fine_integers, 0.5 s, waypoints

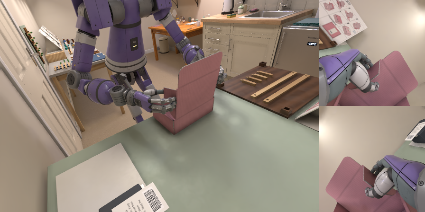R 516 -173 961, 51 86 0, 86 -51 0, 50, tips 15 23 123, 21 87 125, 4 88 124, -12 84 122. L 536 28 962, 34 -94 0, -94 -34 0, 52, tips 16 -21 124, 21 -87 125, 5 -89 124, -13 -84 122. Base. Camera 906 -501 1261, -68 48 -56, 64 75 -14
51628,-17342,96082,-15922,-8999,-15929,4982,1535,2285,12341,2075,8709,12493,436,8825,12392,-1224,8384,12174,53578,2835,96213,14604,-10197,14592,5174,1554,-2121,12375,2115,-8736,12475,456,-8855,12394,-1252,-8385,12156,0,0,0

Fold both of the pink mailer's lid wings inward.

51446,-14779,96083,-15500,-9269,-15590,3008,1556,3053,12226,2078,7244,12495,435,7945,12485,-1226,8278,12177,52981,459,96299,14156,-10286,14345,3192,1569,-2894,12208,2094,-7540,12473,388,-8028,12459,-1244,-8191,12163,11,-3,0
